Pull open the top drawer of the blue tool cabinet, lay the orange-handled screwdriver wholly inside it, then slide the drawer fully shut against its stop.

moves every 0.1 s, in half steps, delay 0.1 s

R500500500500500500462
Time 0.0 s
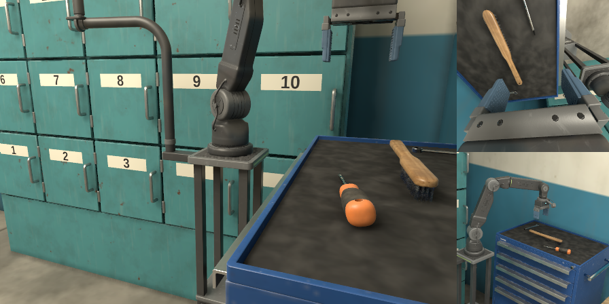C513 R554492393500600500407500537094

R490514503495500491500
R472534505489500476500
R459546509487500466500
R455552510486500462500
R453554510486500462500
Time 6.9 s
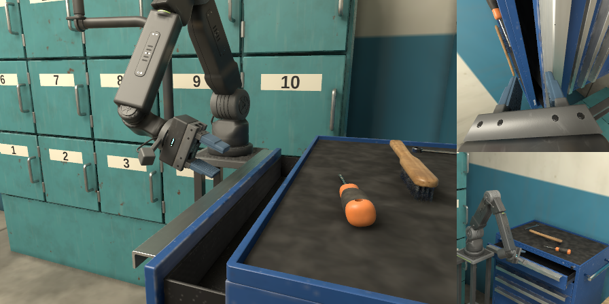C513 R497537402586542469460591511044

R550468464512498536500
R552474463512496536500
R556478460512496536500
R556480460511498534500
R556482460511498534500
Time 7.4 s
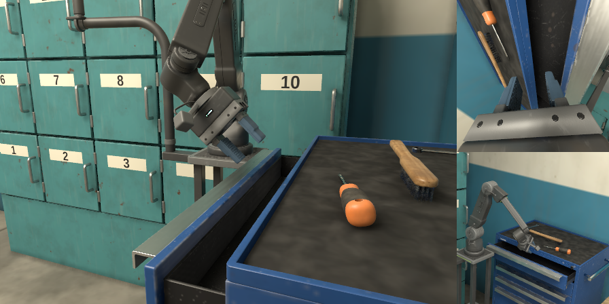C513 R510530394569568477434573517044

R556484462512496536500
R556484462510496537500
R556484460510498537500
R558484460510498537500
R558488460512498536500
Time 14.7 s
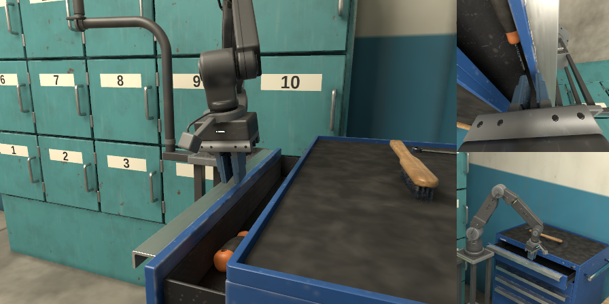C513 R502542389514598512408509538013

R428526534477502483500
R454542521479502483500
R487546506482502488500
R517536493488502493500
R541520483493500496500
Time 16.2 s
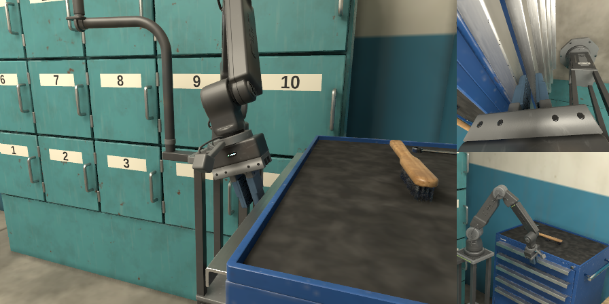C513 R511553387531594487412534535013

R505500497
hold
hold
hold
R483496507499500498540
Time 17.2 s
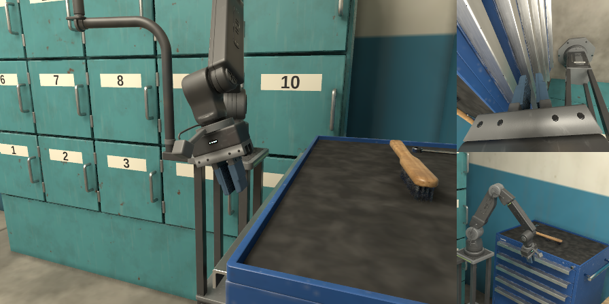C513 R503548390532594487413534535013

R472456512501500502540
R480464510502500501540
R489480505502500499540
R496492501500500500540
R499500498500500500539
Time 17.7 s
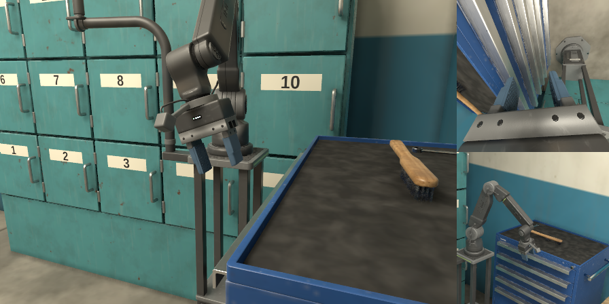C513 R496538393532594488413534535060

hold
hold
hold
hold
hold
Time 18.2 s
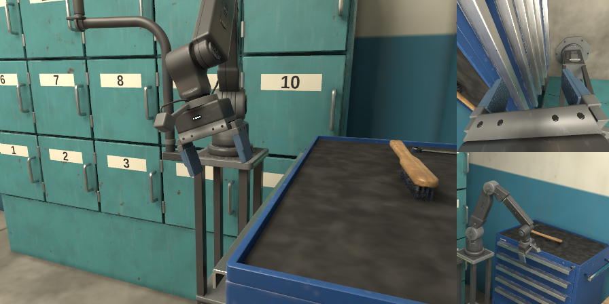C513 R496538392532594488413534535094

hold
hold
hold
hold
hold
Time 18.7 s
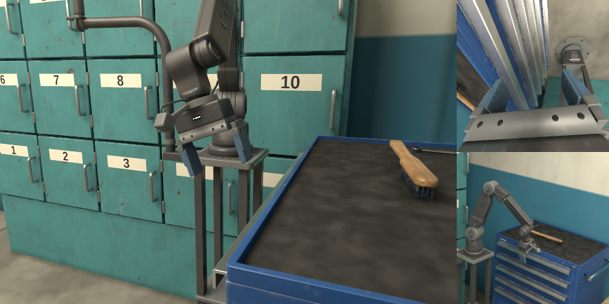C513 R496538392532594488413534535094

hold
hold
hold
hold
hold
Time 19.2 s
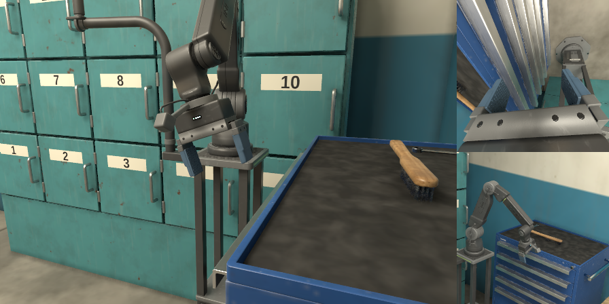C513 R496538392532594488413534535094

done
